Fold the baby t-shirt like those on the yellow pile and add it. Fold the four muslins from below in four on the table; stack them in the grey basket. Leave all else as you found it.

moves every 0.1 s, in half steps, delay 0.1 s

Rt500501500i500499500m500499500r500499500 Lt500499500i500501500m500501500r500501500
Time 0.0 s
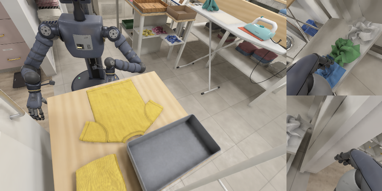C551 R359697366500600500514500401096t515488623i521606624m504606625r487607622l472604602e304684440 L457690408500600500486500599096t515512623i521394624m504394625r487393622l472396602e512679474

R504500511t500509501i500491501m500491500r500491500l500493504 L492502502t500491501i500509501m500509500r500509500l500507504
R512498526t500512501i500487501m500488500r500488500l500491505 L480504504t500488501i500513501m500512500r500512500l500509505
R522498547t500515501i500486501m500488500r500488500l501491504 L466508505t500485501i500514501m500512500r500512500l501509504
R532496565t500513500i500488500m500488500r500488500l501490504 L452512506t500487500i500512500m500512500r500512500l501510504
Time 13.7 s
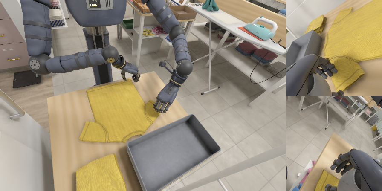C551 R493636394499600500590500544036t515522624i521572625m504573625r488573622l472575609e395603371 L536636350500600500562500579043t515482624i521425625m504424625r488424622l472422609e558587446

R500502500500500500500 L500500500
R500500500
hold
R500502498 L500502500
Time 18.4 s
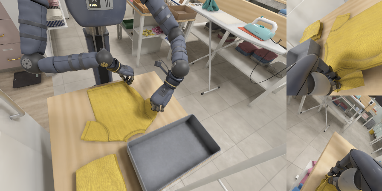C551 R488638392505600502589494545000t514540624i521552626m502549625r488547621l472549609e387602371 L527630343504600504568494573000t514461625i521449626m503450625r488453622l472451609e555585435

R491492494503500493500 L468476484505508495500
R489492494503500493500 L464476483505510495500
R487492495503500493500 L462478483505510495500
R486492493503500493500 L461482481503510495500
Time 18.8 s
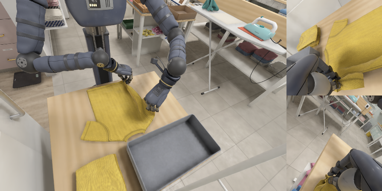C551 R486636391510599505589489544000t514540624i521552626m502549625r488547621l472549609e383602371 L521625340508599508572489569000t514461625i521448626m503449625r488453622l472451609e552582428

R486494493503500493500 L459484480503510495500
R487496495505500495500 L461488479505508495500e480482461
R489498494503500495500 L468490484504506497500
R491498496 L480496490502504498500
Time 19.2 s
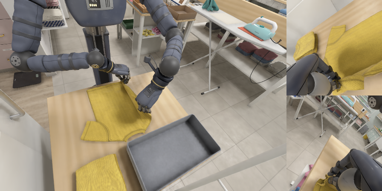C551 R483634390514599507588484544000t514540624i521552626m502549625r488547621l472549609e378600371 L512621336513599510576484563000t514461625i521448626m503449625r488453622l472451609e548579419

hold
L498500500
hold
hold
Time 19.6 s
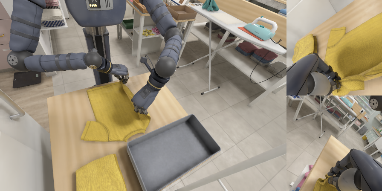C551 R482634389516599507588483544000t514540624i521552626m502549625r488547621l472549609e376600371 L509621335514598511577483561000t514461625i521448626m503449625r488453622l472451609e546578417

hold
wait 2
R498500498502500498500 L491502496502502500500
R495500497503500495500 L480504490504504497500
R491502496505500493500 L468508484503506495500
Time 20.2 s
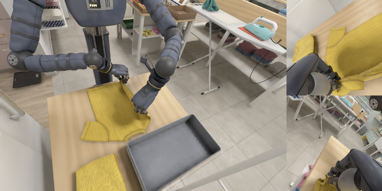C551 R482634389516598508588482544000t514540624i521552626m502549625r488547621l472549609e376600371 L509621334514598511577482561000t514460625i521448626m503449625r488453622l472451609e546578416

R489504496504500491500 L461512481503508493500
R487506497504500491500 L459514480505508493500
R489504494504500491500 L461518481505508493500
R489504494506500489500 L464520483505508493500
